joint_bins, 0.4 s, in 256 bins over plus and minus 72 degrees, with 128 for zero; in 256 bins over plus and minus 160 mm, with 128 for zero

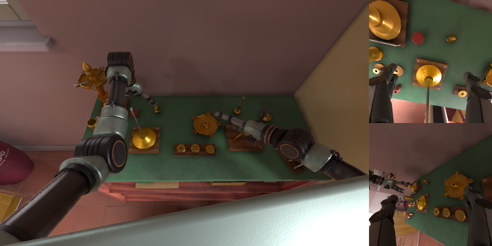R joints -34 55 130 47 -21 141, 441 -238 234, 74 49 -46, 1 -69 -72, 126, tips 0 -75 146, 12 74 147, -12 74 147. L joints 45 -13 56 -10 -101 98, 625 116 168, 0 0 -100, 0 -100 0, 126, tips 0 75 145, 12 -74 147, -12 -74 147. Torso joints 842. Base. Camera 122 -14 770, 53 -9 -84, -17 -99 0

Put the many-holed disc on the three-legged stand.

128 126 128 130 125 129 255 128 128 128 128 128 128 128 128 128 128 128 128 128 128 128 255 128 128 128 128 128 128 128 128 128 128 128 128 128
